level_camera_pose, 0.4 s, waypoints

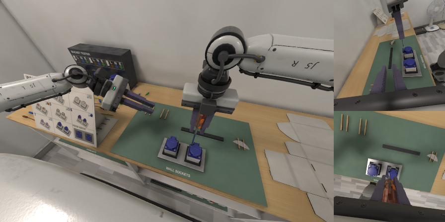R 107 331 220, 0 100 -1, 97 -1 -25, 25. L -67 331 322, 83 55 0, -12 19 -97, 20. Base. Camera 546, 0 74 68, 100 0 0
R527583305500600499597499475025 L483583331583555500488519403020 B500500500

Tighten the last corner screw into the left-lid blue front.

R527584305500600499547499411000 L484583331583555500488519403020
